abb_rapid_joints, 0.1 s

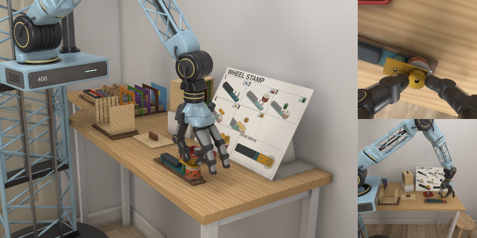R joints -6 48 3 95 -3 37 6, 763 99 74, 0 0 -100, 100 8 0, 22, tips 0 -25 175, 30 99 174, 0 21 178, -30 96 175. Torso joints 610. Base. Camera 1678 -856 609, -68 67 -30, 70 71 0
MoveAbsJ [-6.0,47.8,2.8,95.3,-3.5,37.2,6.1], vmax, fine, tool0;
g_MoveTo 22.2;
Set_thumb [0.0,-24.6,175.5];
Set_index [30.3,98.6,174.5];
Set_middle [0.0,20.8,177.5];
Set_ring [-30.3,96.2,175.1];
Set_torso [609.7];
Set_base [0.0,0.0,0.0];

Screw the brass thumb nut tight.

MoveAbsJ [-10.7,47.9,-3.7,95.2,4.4,37.3,26.1], vmax, fine, tool0;
g_MoveTo 7.1;
Set_thumb [0.0,-16.7,173.5];
Set_index [30.3,95.1,175.9];
Set_middle [0.0,9.3,173.7];
Set_ring [-30.3,94.8,175.7];
